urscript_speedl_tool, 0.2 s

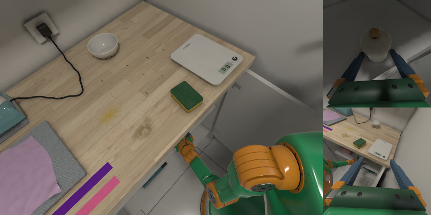R 349 315 328, -77 50 40, 40 -11 91, 80. L -11 884 359, -27 64 72, 94 0 35, 80. Camera 1434, -8 86 50, 100 9 0

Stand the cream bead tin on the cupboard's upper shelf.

speedl(in_tool([0.000, -0.001, -0.002, 0.00, 0.00, 0.00]), a=5) # right
rq_move(0) # right
speedl(in_tool([-0.069, -0.003, -0.170, -0.05, 0.00, 0.01]), a=5) # left
rq_move(0) # left
